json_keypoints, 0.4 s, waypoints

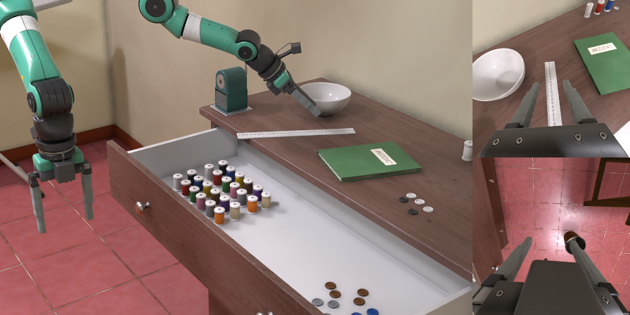R 424 -176 74, 0 0 -100, 0 -100 0, 80. L 221 555 74, 31 64 -70, 90 -44 0, 50. Base. Camera 1540 -486 758, -76 47 -44, 52 85 0
{"right": {"points": [423.8, -176.1, 194.1, 423.5, -126.3, 74.1, 423.5, -226.3, 74.2]}, "left": {"points": [183.7, 477.8, 158.4, 252.5, 539.5, 74.3, 189.9, 570.2, 74.4]}, "base": [0.0, 0.0, 0.000]}

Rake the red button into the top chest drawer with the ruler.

{"right": {"points": [423.9, -176.1, 194.0, 423.7, -126.1, 74.0, 423.7, -226.1, 74.0]}, "left": {"points": [174.5, 459.1, 181.2, 244.4, 523.6, 100.2, 181.9, 554.4, 100.7]}, "base": [0.0, 0.1, 0.000]}
